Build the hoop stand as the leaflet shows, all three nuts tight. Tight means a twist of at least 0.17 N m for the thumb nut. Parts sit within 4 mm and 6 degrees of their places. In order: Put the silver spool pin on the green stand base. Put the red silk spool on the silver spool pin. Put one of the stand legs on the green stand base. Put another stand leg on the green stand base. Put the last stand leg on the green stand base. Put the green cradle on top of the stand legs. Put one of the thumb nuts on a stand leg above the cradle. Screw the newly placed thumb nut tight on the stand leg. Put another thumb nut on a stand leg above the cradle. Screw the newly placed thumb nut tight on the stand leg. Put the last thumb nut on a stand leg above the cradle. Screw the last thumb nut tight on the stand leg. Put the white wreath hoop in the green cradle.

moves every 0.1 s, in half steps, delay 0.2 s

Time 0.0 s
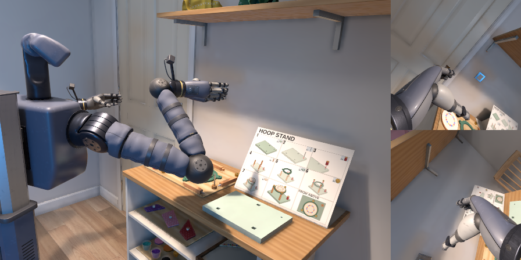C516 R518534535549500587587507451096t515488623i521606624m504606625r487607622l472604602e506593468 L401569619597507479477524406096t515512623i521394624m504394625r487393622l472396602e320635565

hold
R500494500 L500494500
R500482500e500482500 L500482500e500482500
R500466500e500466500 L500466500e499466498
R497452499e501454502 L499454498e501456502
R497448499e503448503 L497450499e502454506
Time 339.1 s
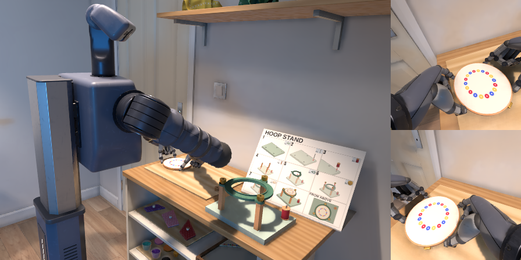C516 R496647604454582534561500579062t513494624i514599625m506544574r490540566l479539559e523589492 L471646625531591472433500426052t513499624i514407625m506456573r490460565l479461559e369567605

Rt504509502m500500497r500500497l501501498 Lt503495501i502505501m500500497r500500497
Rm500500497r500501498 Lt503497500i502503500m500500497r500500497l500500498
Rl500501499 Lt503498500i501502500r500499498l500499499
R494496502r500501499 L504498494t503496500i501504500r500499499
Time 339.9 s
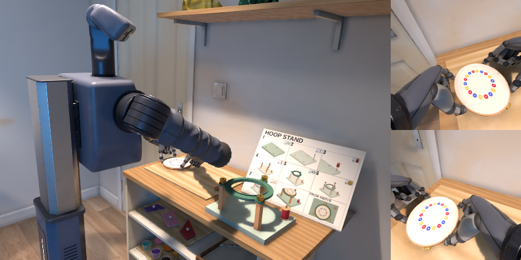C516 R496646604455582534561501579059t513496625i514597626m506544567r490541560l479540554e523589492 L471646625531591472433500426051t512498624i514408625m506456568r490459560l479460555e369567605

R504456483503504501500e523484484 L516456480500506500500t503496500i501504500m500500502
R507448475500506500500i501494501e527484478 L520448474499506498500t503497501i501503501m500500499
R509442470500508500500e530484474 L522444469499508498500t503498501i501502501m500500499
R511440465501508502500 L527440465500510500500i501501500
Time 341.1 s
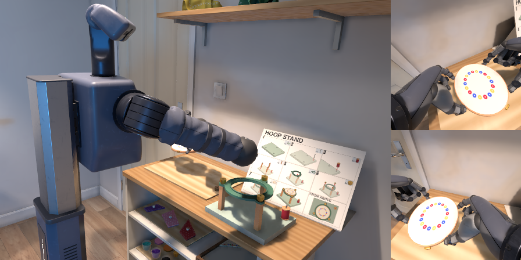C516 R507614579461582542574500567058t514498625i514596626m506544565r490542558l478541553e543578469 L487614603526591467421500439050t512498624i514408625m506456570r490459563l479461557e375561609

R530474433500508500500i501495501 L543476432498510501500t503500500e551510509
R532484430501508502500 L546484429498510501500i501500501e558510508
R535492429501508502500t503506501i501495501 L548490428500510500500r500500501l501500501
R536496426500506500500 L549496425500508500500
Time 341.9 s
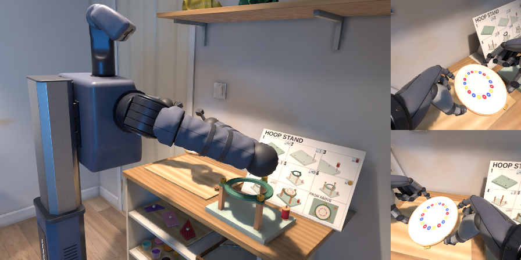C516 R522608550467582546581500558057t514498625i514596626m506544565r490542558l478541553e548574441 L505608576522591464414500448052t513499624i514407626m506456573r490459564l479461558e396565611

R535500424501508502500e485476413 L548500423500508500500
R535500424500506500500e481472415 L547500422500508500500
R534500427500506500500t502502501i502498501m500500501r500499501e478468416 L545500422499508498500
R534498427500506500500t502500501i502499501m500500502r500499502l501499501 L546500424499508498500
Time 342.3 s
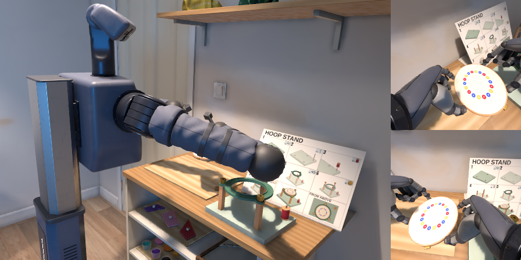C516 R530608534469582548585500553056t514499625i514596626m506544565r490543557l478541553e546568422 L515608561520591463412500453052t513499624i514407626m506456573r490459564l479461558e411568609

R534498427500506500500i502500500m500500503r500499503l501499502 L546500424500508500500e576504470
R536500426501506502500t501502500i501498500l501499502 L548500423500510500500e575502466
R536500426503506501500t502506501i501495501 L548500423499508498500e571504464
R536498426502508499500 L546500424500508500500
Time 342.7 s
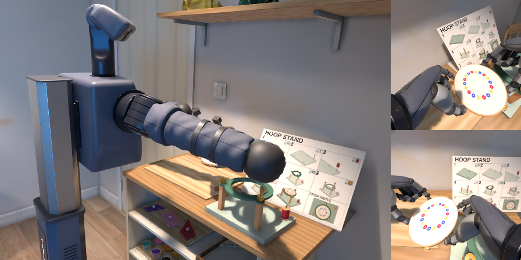C516 R538608518472582550587500549058t514497625i514596626m506544567r490541560l479540554e540561404 L525608545518591462409500458052t512499624i514407626m506456573r490459564l479461558e427570603

R534498427500508500500i501494501r500500499 L546500424500508500500
R534498427500506500500m500500499l500500499 L546500424499508498500
R535500429500506500500 L546500424497508499500
R536502431500506500500m500500498 L544500425500508500500
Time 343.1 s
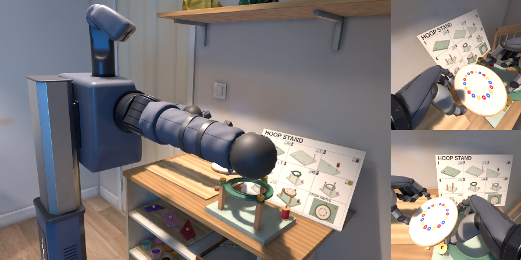C516 R548608499475582552590500543056t513498625i514595626m506544568r490541560l479540555e528550386 L536608527515591461407500464052t512499624i514407626m506456573r490459564l479461558e446572592

R533502434500506500500r500501499l500501499 L542502428500506500500e554496447
R528506443 L536506437499506498500e543496454
R524510453500504500500i501497501m500500499r500501499 L530510448
R517512467t502504501i501498501r500500499 L521514463500502500500
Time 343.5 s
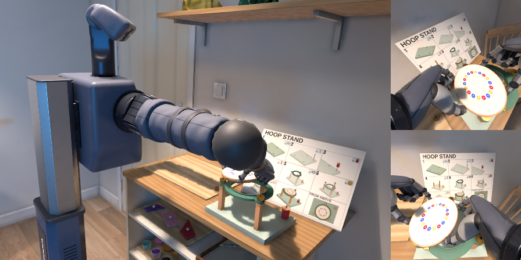C516 R556609485478582552592500539056t513498625i514594626m506544566r490542559l478541553e519542379 L545609513513591460405500469052t512499624i514407626m506456573r490459564l479461558e457571581

R509512481t502503500 L513514473500502500500
R504510490t503505501i502495501 L507510482
R503506497m500500501 L504506490
Rr500500501 L501504493
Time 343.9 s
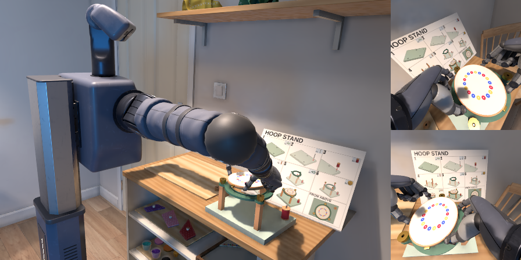C516 R558612479478582552592500538056t513499625i514595626m506544565r490542558l478541553e517540377 L548612507513591461405500470052t512499624i514407626m506456573r490459564l479461558e460572576

R497500503t502505500l501500501
hold
hold
hold
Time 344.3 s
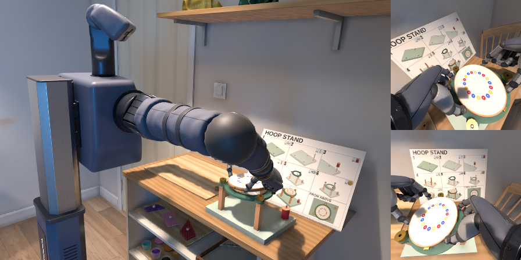C516 R559613479478582552593500538055t513500625i514594626m506544566r490542559l479541554e517540377 L549613507513591460405500470052t512499624i514407626m506456573r490459564l479461558e461573575

Ri501496500r500500499l500500499
Rt503502501i501498500
Rt503501501i501500500r500499500l500499500
Rt503500500i501501500m500500502r500499502l500499502
R502502504503498501500t502500500i500501500m500499503r500499503 L500502496498498501500
R504506505503494501500t502499500m500499503l501500502 L502506495498496501500
R504508505i500501500m500500503r500500502l501500502 L502508495500496500500
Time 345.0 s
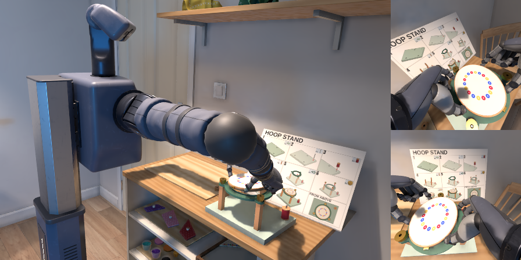C516 R559613479478582552592500538056t514499625i515595626m506544567r490541560l478540554e517540377 L549613507513591460405500470052t512499624i514407626m506456573r490459564l479461558e461573575

R503508503500496500500r500500502 L500508496500496500500
R501506502m500500502l500499502 L498508496500496500500
R499504503t503502500i501498500 L498506496t503500501
Rt504504501i501497501m500500499l500500499
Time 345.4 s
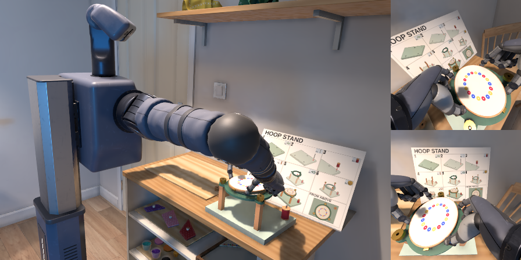C516 R560615479476582552591500541058t513497625i514597626m506544571r490541563l479540557e519541378 L549614506514591460406500466052t512499624i514407626m506456573r490459564l479461558e461574574

Rr500500499
Rt504503500 Lt503497501i500502500
Rt503502500i500498500 Lt504493501i501507501m500500498r500500499l500500499
Lt503491501i501509501m500500497r500500498l500500498
R500498500t501501501i500499500 L498500501t503495501i501505501m500500498l500500499
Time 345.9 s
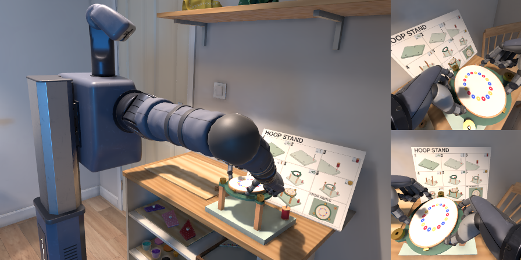C516 R560615479476582552591500542057t513498624i514596626m506544570r490541562l479540556e519541379 L549615506514591461406500466052t512499624i514408626m506456573r490459564l479461558e461575574

R501498497t500499500i500501500 L497500503t503502500i501497500m500500502r500500501l500500501
R503498497t500498500i501502500 L498500505t503507499i501492499m500500504
R503500492t500497500i501503500 L498500510t502508499i500491499l500500502
R502500490i500501500 L496502512i500495499r499500502
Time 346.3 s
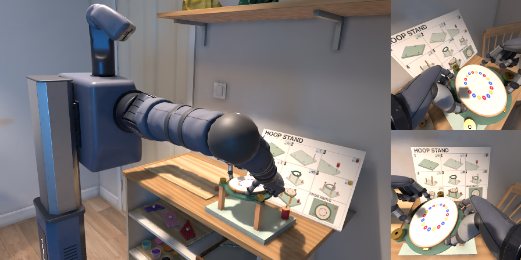C516 R560615478476582552591500542059t513497624i514597626m506544570r490541562l479540556e519541378 L549615507514591461406500466051t514499625i515408626m506456573r491459564l479461558e461575575

R502500490t501498500i500501500m500500502r500500502l500500501 L496500510t500502500
R504498490t501498500i500502500m500500503l500500502 L496500510
R504498490t502498500m500500503 L496500510
Rm500500502r500500502l500500502
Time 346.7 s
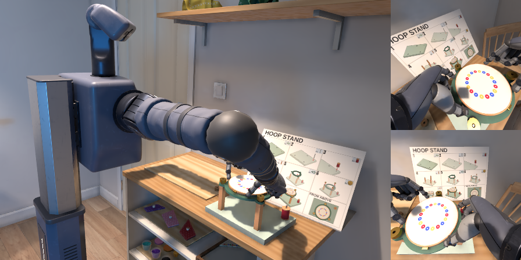C516 R561615476476582552591500541064t514493624i514600625m506544572r490541564l478539557e518539378 L548615509514591461406500466059t515504624i515403625m506456574r490459566l479461559e459575576

hold
R500500500i500502499
hold
hold
R497502503 L499500498
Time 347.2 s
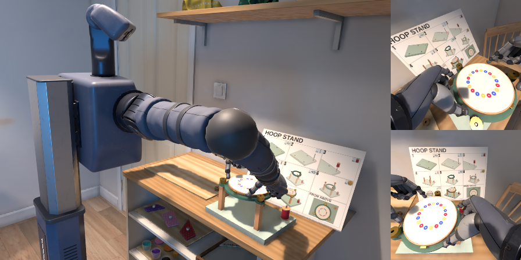C516 R561615475476582552591500541064t515492624i515599626m506544574r490541566l478539559e518539378 L548615510514591461406500466059t515504624i515403625m506456574r490459566l479461559e459575577

R494504507 L498502494
R495504509i500505499 L499504492
R496502506 L500504494
R498502505 L501502497
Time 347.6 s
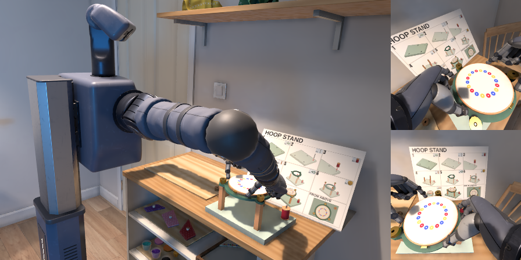C516 R561616476476582552591500541063t515492624i515597626m506544574r490541566l478539559e518540378 L547615509514591461406500466059t515504624i515403625m506456574r490459566l479461559e459576576

R497500503 L501500497
hold
hold
hold
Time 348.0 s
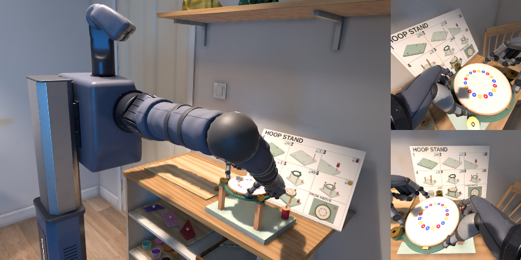C516 R560616477476582552591500541066t514492624i515602625m506544574r490541566l478539559e518540378 L548616508514591461406500466059t514504624i515403625m506456574r490459566l479461559e459576576

R501498497t501497499i501503499 L499500503t501503500i500497500
R504498494t501496499 L497500508
R504496490 L496496510
R504492488t500499500 L495492513
R502490490 L496488510e496486512
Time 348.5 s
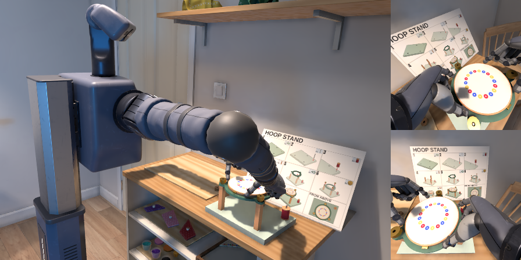C516 R561616477476582552591500541069t515490624i515604624m506544574r490541566l478539559e518540378 L547616509514591461406500466063t515506624i515400625m506456574r490459566l479461559e459576576

R503486492 L497484508
R504478490e490486496 L496478510
R505470485e480486489 L491470515
R507464475e476478489 L481464517
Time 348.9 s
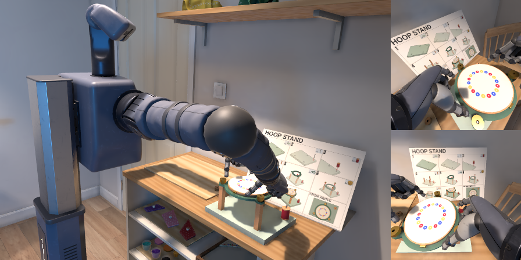C516 R561614474476582552591500541071t515489623i516605624m506544574r490541566l478539559e517537377 L547613511514591461406500466064t515507624i515399625m506456574r490459566l479461559e458574578

R508460468 L472460516
R510458461 L462458518
R509456455 L455456517
R510456452 L455456517
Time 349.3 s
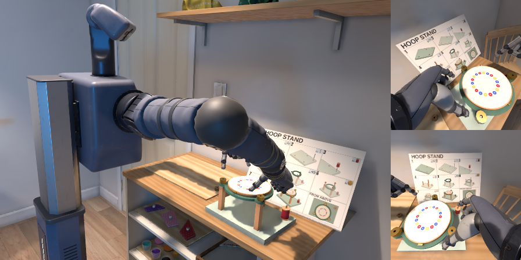C516 R563605468476582552591500541071t515489623i516605624m506544574r490541566l478539559e509532374 L542605515514591461406500466064t515507624i515399625m506456574r490459566l479461559e455569585

R510458457 L457458516
R508468466 L466468512
R506478478 L477480507
R504490490 L489490505
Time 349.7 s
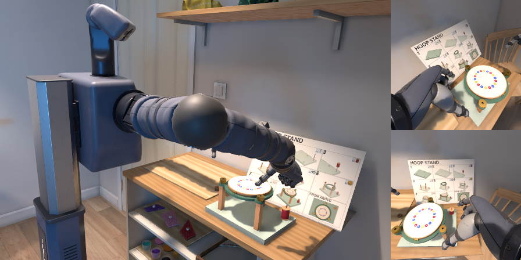C516 R565596459476582552591500541071t515489623i516605624m506544574r490541566l478539559e502531370 L533596518515591461406500466064t515507624i515399625m506456574r490459566l479461559e451566590

hold
R500500500
hold
hold
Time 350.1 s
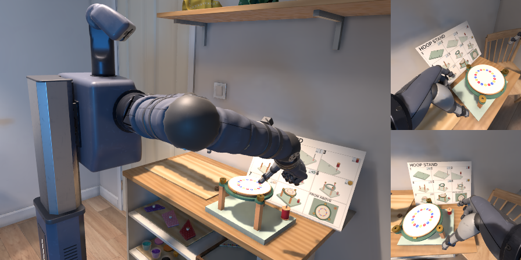C516 R566594456476582552591500542071t515489623i516605624m506544574r490541566l478539559e499532369 L530594519514591461406500466064t515507624i515399625m506456574r490459566l479461559e449565592

hold
hold
hold
hold
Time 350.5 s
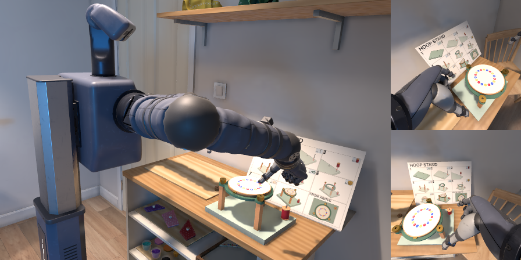C516 R566593456476582552591500542071t515489623i516605624m506544574r490541566l478539559e499532369 L530594519514591461406500466064t515507624i515399625m506456574r490459566l479461559e449565592

hold
hold
hold
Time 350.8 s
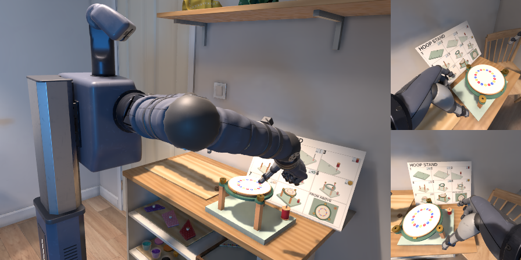C516 R566594456476582552591500542071t515489623i516605624m506544574r490541566l478539559e499532369 L530594519514591461406500466064t515507624i515399625m506456574r490459566l479461559e449565592

hold
hold
hold
hold
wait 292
done
